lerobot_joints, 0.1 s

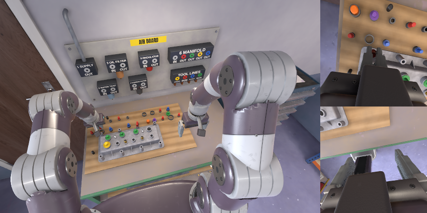R joints 10 5 20 124 0 31 -10, 338 -238 251, 0 0 -100, 0 -100 0, 94. L joints 3 46 24 79 0 15 1, 567 214 105, 28 1 -96, 6 -100 0, 10. Torso joints 779. Base. Camera 18 -18 851, 63 -15 -76, -23 -97 0
{"right_j1.pos": 10.1, "right_j2.pos": 4.8, "right_j3.pos": 20.3, "right_j4.pos": 123.9, "right_j5.pos": 0.1, "right_j6.pos": 31.1, "right_j7.pos": -10.2, "right_grip.pos": 100, "left_j1.pos": 2.8, "left_j2.pos": 46.2, "left_j3.pos": 23.5, "left_j4.pos": 79.3, "left_j5.pos": -0.3, "left_j6.pos": 14.8, "left_j7.pos": 1.0, "left_grip.pos": 11, "t1.pos": 778.6, "forward.pos": 0.0, "left.pos": 0.0, "turn_left.pos": 0.0}

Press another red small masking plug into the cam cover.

{"right_j1.pos": 10.1, "right_j2.pos": 4.9, "right_j3.pos": 20.3, "right_j4.pos": 123.9, "right_j5.pos": 0.1, "right_j6.pos": 31.0, "right_j7.pos": -10.1, "right_grip.pos": 100, "left_j1.pos": 3.8, "left_j2.pos": 44.1, "left_j3.pos": 25.6, "left_j4.pos": 82.6, "left_j5.pos": 0.0, "left_j6.pos": 11.8, "left_j7.pos": 0.0, "left_grip.pos": 0, "t1.pos": 778.6, "forward.pos": -0.1, "left.pos": 0.2, "turn_left.pos": 0.0}
